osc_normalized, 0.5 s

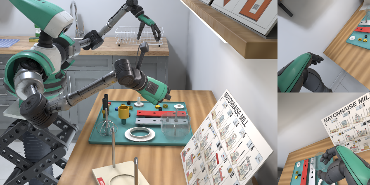R 585 -361 250, 1 89 -45, 91 -20 -37, 24, tips 15 28 124, 24 66 125, 6 67 125, -10 40 66, -22 39 60. L 529 395 293, 0 1 -100, -94 34 1, 96, tips 15 12 123, 21 -106 124, 4 -106 125, -13 -107 122, -28 -104 102. Base. Camera 575 -1439 640, -5 94 -35, 100 5 0

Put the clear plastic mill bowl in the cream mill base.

[0.536, 0.730, -0.096, -0.600, -0.252, 0.440, 0.51, 0.000, 0.000, 0.000, 0.000, 0.000, 0.000, 0.000, 0.000, 0.000, 0.000, 0.000, 0.000, 0.000, 0.000, 0.000, 0.000, 0.000, 0.000, 0.000, 0.000, 0.000, -1.00, 0.000, 0.000, 0.000, 0.000, 0.000, 0.000, 0.000, 0.000, 0.000, 0.000, 0.000, 0.000, 0.000, 0.000, 0.000, 0.000, 0.000, 0.000]
